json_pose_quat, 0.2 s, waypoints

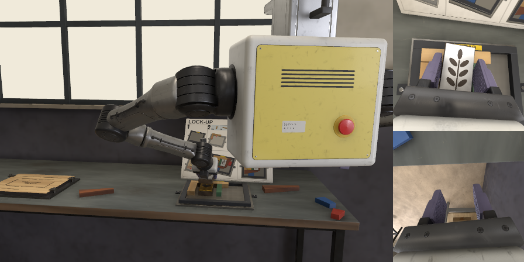R 440 -394 974, 1 10 -99, 100 -6 0, 49. L 503 139 927, 74 -24 -63, -31 -95 0, 55. Base. Camera -685 307 1288, 98 -10 -15, -10 -100 1
{"right": {"position": [0.440, -0.394, 0.974], "rotation": [0.034, -0.728, -0.684, -0.038], "gripper": 0.049}, "left": {"position": [0.503, 0.139, 0.927], "rotation": [0.066, 0.891, -0.141, 0.425], "gripper": 0.055}, "base": [0.000, 0.000, 0.000]}

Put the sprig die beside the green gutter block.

{"left": {"position": [0.477, 0.093, 0.925], "rotation": [0.055, 0.895, -0.118, 0.427], "gripper": 0.045}}
